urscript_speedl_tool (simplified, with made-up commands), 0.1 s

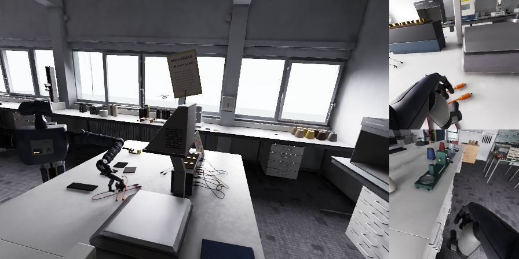R -1248 540 682, 48 88 -6, -30 10 -95, 7, tips 18 31 106, 18 63 108, 7 43 74, -10 40 66, -21 39 59. L -481 727 963, 12 88 -45, -97 0 -24, 10, tips 17 -29 107, 18 -65 108, 6 -44 74, -10 -40 66, -22 -39 59. Base. Camera 761, 2 25 97, 100 -7 0

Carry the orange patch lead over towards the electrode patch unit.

right: speedl(in_tool([0.000, 0.000, 0.000, 0.00, 0.00, 0.00]), a=5)
right: rq_move(237)
right: set_thumb([0.000, 0.000, 0.000])
right: set_index([0.000, 0.000, 0.000])
right: set_middle([0.000, 0.000, 0.000])
right: set_ring([0.000, 0.000, 0.000])
right: set_little([0.000, 0.000, 0.000])
left: speedl(in_tool([-0.030, -0.028, 0.079, -0.02, 0.00, 0.04]), a=5)
left: rq_move(227)
left: set_thumb([0.000, 0.000, 0.000])
left: set_index([0.000, 0.000, 0.000])
left: set_middle([0.000, 0.000, 0.000])
left: set_ring([0.000, 0.000, 0.000])
left: set_little([0.000, 0.000, 0.000])
set_base([0.000, 0.000, 0.00])
